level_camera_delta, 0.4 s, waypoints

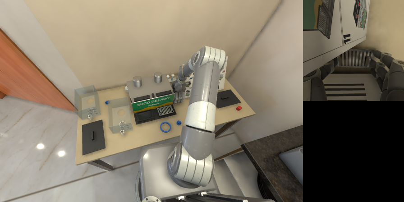R 214 891 672, -10 99 -4, 23 -2 -97, 92, tips 0 -58 176, 30 66 178, 0 57 179, -30 66 178. Base. Camera 921, 0 82 57, 100 0 0

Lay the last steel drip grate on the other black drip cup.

R500477500500498500486t500515499i500500500m500483499r500500500 B500500500
